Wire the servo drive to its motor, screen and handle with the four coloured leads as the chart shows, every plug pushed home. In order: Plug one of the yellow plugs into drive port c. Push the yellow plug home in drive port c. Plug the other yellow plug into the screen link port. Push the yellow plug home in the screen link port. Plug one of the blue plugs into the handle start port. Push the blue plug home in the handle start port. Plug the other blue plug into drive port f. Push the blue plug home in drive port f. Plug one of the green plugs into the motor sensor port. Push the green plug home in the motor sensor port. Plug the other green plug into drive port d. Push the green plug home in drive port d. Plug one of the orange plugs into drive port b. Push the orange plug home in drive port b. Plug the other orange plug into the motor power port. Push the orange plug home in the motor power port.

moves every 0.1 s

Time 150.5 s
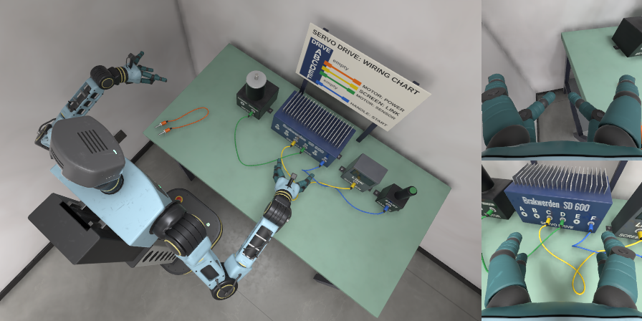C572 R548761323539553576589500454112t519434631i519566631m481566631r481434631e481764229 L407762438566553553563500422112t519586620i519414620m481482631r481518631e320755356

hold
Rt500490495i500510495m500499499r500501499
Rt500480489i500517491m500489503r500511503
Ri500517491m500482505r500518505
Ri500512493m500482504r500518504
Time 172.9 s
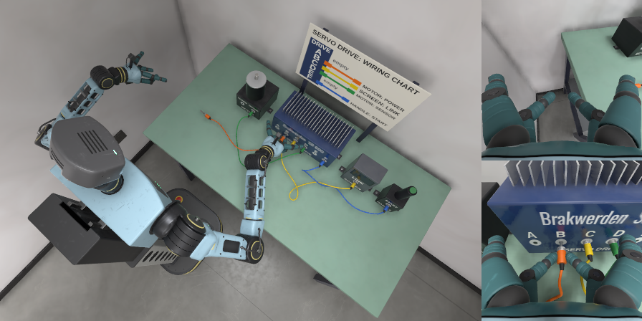C572 R544780367556550566577499436112t519414620i519586620m481513631r481486632e503761255 L407762438566553553563500422112t519586620i519414620m481482631r481518631e320755356

hold
hold
Rm500499499r500500499
Rm500509500r500494500
Rm500509499r500492500
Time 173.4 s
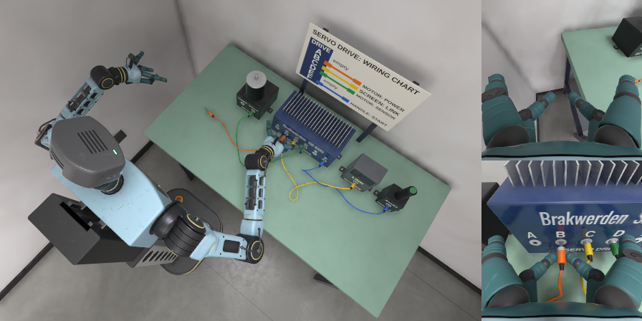C572 R544780367556550566577499436112t519414620i519586620m481514631r481484631e503761255 L407762438566553553563500422112t519586620i519414620m481482631r481518631e320755356

Rm500509499r500492500
Rm500502500r500498500
Rm500498500r500502499
hold
hold
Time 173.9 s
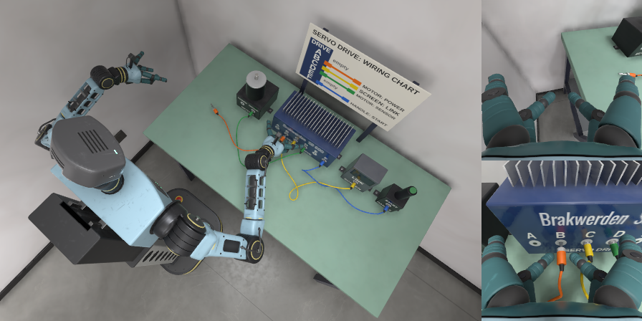C572 R544780367556550566577499436112t519414620i519586620m481520631r481480631e503761255 L407762438566553553563500422112t519586620i519414620m481482631r481518631e320755356

hold
Rr500501500
hold
hold
hold
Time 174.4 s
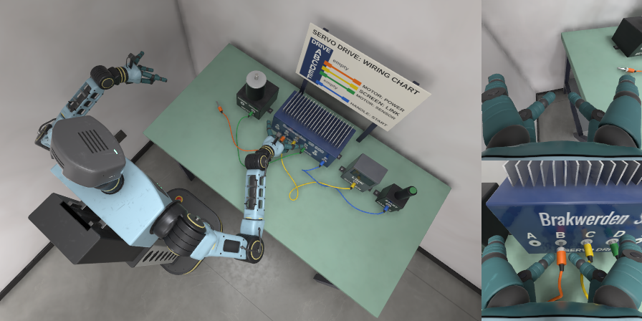C572 R544780367556550566577499436112t519414620i519586620m481519631r481482631e503761255 L407762438566553553563500422112t519586620i519414620m481482631r481518631e320755356

hold
hold
hold
R496500495504500497500
R493501491508500495500
